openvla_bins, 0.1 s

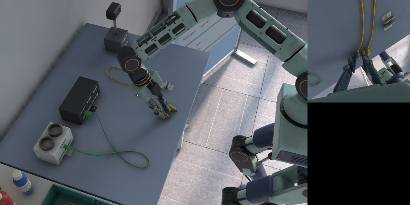R 35 30 1292, 40 59 70, 57 -76 31, 22. Base. Camera 1077, 0 -61 -79

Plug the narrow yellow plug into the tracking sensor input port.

128 129 129 128 128 128 41 128 128 128
